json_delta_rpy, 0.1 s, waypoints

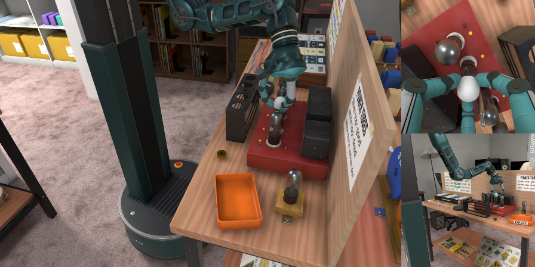R 532 -66 152, 0 0 -100, -67 74 0, 24, tips 0 -20 151, 18 10 151, -18 10 151. Camera 712 -711 558, -45 65 -61, 85 53 -6

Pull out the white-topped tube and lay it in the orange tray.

{"arm": {"position": {"x": 0.1, "y": 0.1, "z": 18.8}, "rotation": {"roll": -0.1, "pitch": 0.5, "yaw": -0.5}, "grip": 0.07, "thumb": {"thumb_x": 0.0, "thumb_y": 27.4, "thumb_z": -16.2}, "index": {"index_x": -33.9, "index_y": -19.4, "index_z": -27.3}, "middle": {"middle_x": 34.2, "middle_y": -19.5, "middle_z": -26.4}}}
